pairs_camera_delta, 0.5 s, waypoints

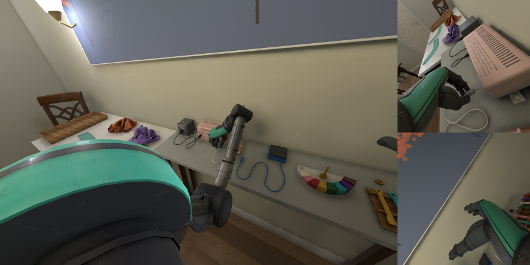R 332 6 193, -8 -66 74, 99 -17 -4, 96, tips 15 -12 123, 21 106 124, 4 106 125, -13 107 122, -28 104 102. L 99 63 683, 12 82 56, 90 15 -41, 5, tips 15 -36 125, 24 -58 126, 6 -55 126, -10 -43 56, -22 -41 51. Base. Head 56 28. Camera 1301, -12 -83 -54

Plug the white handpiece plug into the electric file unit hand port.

R: position x=+0 y=+0 z=+0 | L: position x=+8 y=-6 z=+9 rotation rx=+0.4 ry=+3.0 rz=+1.9 grip=-5 thumb thumb_x=+2 thumb_y=-24 thumb_z=-9 index index_x=-2 index_y=+12 index_z=-4 middle middle_x=-1 middle_y=+11 middle_z=-6 ring ring_x=+0 ring_y=+0 ring_z=+0 little little_x=+0 little_y=+0 little_z=+0 | base forward=+0 left=+0 turn_left=+0.0
